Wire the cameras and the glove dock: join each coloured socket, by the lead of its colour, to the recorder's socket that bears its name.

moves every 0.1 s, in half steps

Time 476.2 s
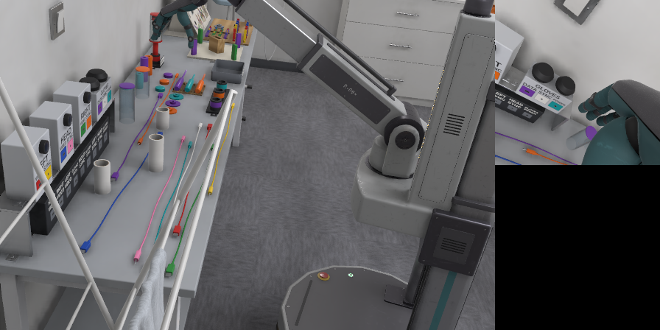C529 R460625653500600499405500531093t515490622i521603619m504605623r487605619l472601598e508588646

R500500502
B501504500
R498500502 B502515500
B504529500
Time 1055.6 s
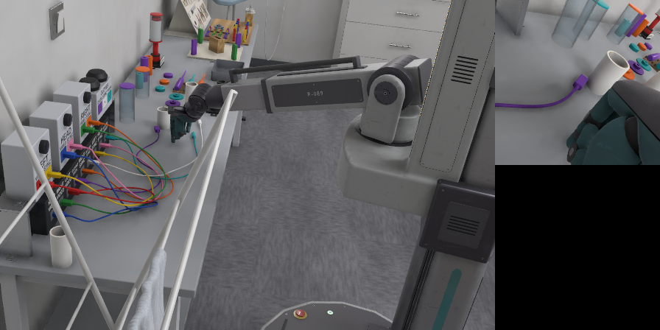C529 R463715673486599494460500592000t522545580i518550619m506536587r491531578l480532571e504658639

R496462503
R492448503
R492444501
R494452501
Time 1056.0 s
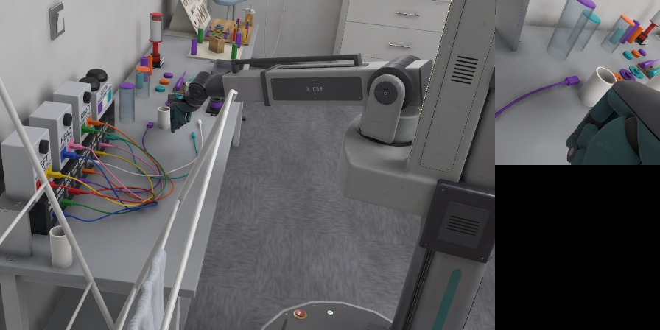C529 R462706673486599494460500592000t522545580i518550619m506536587r491531578l480532571e503649639

R496472501
R498490500
hold
hold
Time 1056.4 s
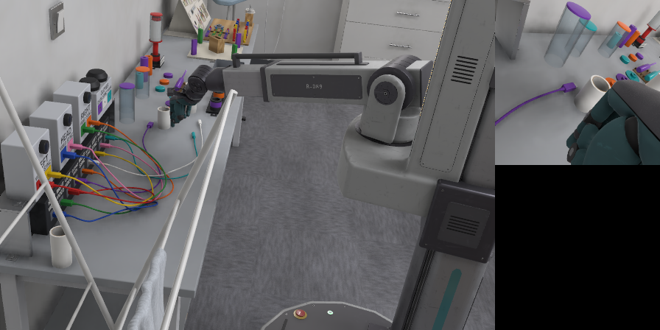C529 R461701673486599494460500592000t522545580i518550619m506536587r491531578l480532571e503646639

R481508505
R463514510
R447518513
R441520514
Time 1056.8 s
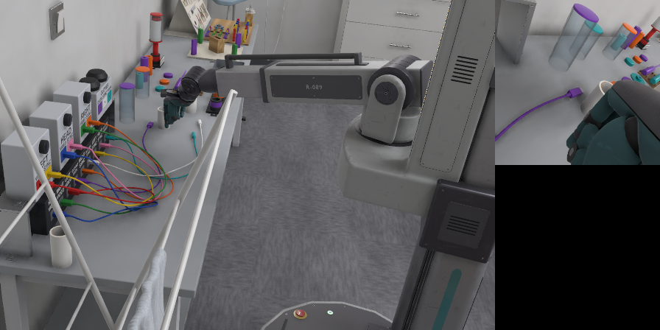C529 R455703675486599494460500592000t522545580i518550619m506536587r491531578l480532571e497648641

R438522516
R438522516
R441522514
R449522511
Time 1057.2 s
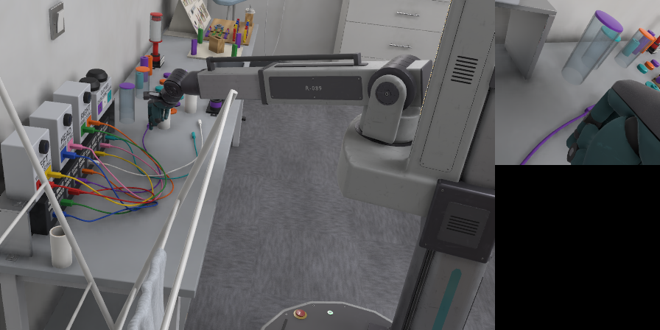C529 R442708678487599494460500592000t522545580i518550619m506536587r491531578l480532571e484653645

R467520508
R485520505
R494520503
R496520501
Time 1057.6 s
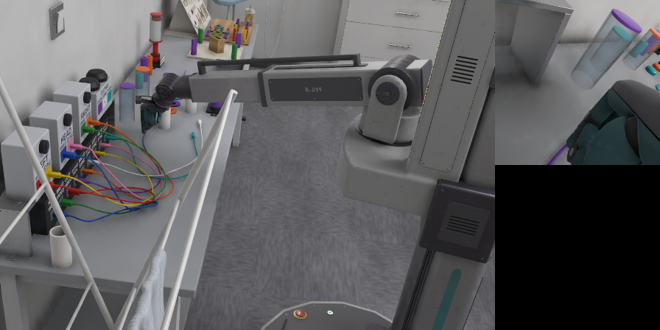C529 R437713679486599494460500592000t522545580i518550619m506536587r491531578l480532571e479657646

R498520500
R498518500
R500512502
hold
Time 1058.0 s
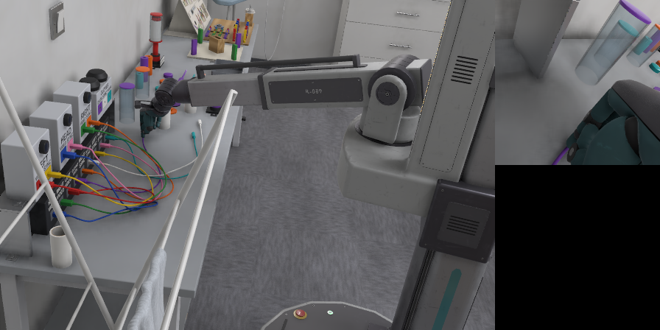C529 R437716679486599494460500592000t522545580i518550619m506536587r491531578l480532571e479660646

hold
R500502500
R500502498
R500502490
R501502482
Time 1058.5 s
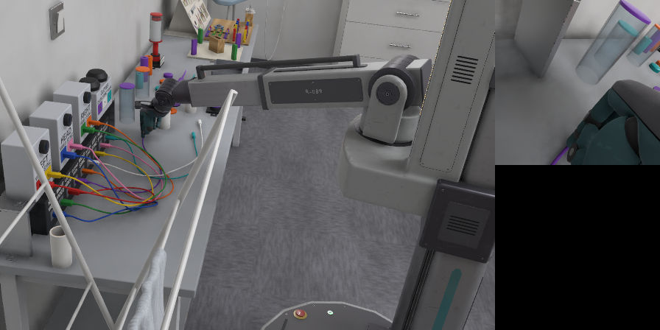C529 R437716678486599494460500592000t522545580i518550619m506536587r491531578l480532571e479660646

R502504475
R502504473
R502504473
R502504473
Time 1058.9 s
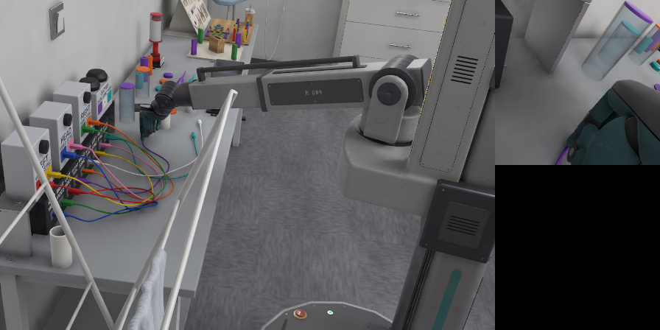C529 R437716673486599494460500592000t522545580i518551620m506536587r491531578l480532571e480660641

R502504473i500498499
R502504473
R504504473
R506504473i500497499
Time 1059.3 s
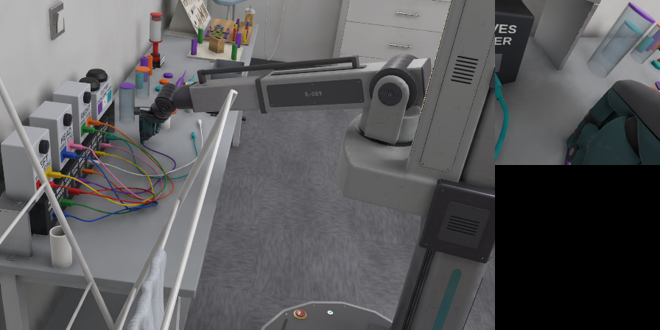C529 R438716667486599494460500592000t522545580i518550619m506536587r491531578l480532571e481660636

R506504473i501496499
R504502475
R504502475i500499500
R504498477
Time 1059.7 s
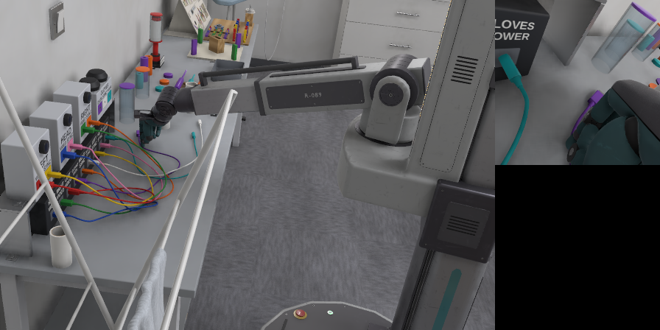C529 R439716662486599494460500592000t522545580i518548619m506536587r491531578l480532571e482659631

R504488485
R505476495
R515466506i500501500
R529462513
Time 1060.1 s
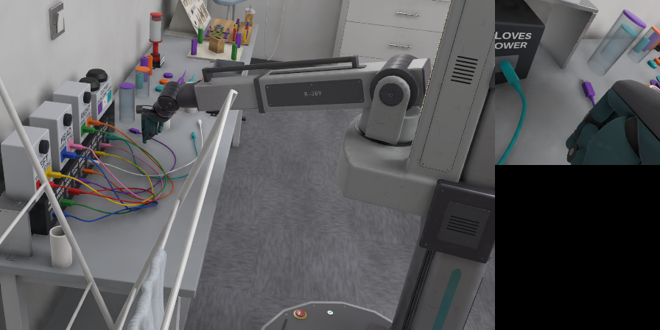C529 R441712661486599494460500592000t522545580i518549619m506536587r491531578l480532571e484655630

R533462517
R529468513i500499500
R517482507i500498500
Ri500499500
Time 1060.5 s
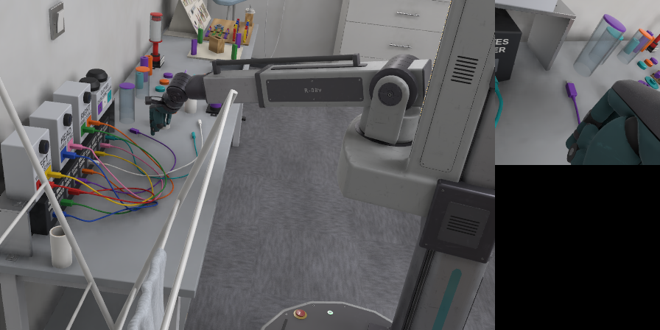C529 R447705663486599494460500592000t522545580i518548619m506536587r491531578l480532571e490650631

Ri500501500
R498500502
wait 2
R500484502
R500468502
